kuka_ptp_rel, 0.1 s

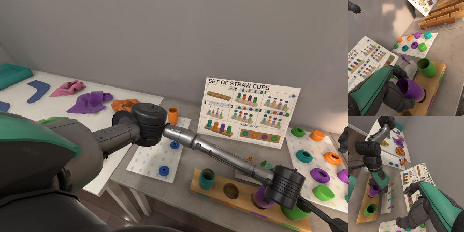R joints 106 79 -100 107 119 -64 -45, 433 -272 323, 3 0 -100, 38 92 1, 65, tips 15 7 125, 24 87 126, 7 86 125, -10 40 66, -21 39 60. L joints 65 6 -94 99 27 -77 77, 369 -159 122, 0 -1 -100, -92 38 0, 48, tips 15 -14 124, 24 -77 125, 6 -77 125, -10 -42 56, -22 -41 51. Torso joints 390. Base. Head 28 42. Camera 80 38 614, 64 34 -69, 46 -89 -1

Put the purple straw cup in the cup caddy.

R: GRIP(64.8)
L: PTP_REL {A1 -0.35, A2 0.05, A3 -0.27, A4 -0.41, A5 -0.40, A6 0.50, A7 0.03}
L: GRIP(33.4)
